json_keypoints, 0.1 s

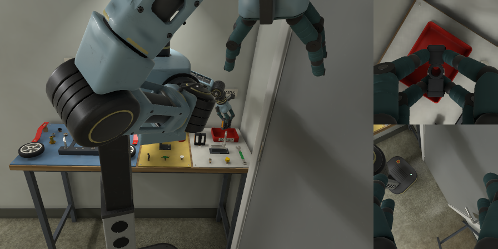R 140 -397 658, 43 29 -86, 71 -70 12, 112, tips 19 -66 131, 19 66 131, -19 66 131, -19 -66 131. L 540 385 128, 44 12 -89, 27 -96 0, 11, tips 18 14 130, 19 -13 130, -19 -6 130, -19 7 129. Base. Camera -113 -715 731, 31 83 -46, 95 -32 6
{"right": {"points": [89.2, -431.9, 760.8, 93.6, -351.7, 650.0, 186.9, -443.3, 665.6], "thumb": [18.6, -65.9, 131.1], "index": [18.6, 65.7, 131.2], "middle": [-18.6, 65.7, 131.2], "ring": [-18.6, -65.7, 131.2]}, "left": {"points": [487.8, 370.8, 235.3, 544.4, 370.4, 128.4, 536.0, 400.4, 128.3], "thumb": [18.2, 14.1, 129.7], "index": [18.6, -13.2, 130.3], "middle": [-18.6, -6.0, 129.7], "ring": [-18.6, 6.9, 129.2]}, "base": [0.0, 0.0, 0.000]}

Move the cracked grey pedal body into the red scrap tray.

{"right": {"points": [89.1, -432.1, 760.7, 93.5, -351.8, 649.9, 186.8, -443.5, 665.5]}, "left": {"points": [488.1, 372.0, 213.7, 544.4, 379.2, 107.5, 538.4, 398.3, 107.5], "thumb": [18.3, -8.7, 117.9], "index": [18.6, 22.6, 106.4], "middle": [-18.6, 24.9, 107.7], "ring": [-18.6, -23.0, 108.2]}}
